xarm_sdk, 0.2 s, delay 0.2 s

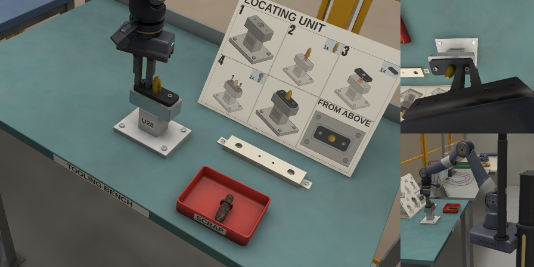R 542 106 138, 0 0 -100, -65 76 0, 15. Base. Camera 127 -593 723, 49 56 -67, 82 -56 13
arm.set_servo_cartesian([542.3, 105.6, 137.5, 179.9, 0.1, -139.7])
arm.set_gripper_position(113)
base.move(0.0, 0.0, 0.0)

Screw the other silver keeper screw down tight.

arm.set_servo_cartesian([541.7, 105.9, 138.2, 180.2, 0.2, -84.4])
base.move(-0.1, 0.0, 0.0)
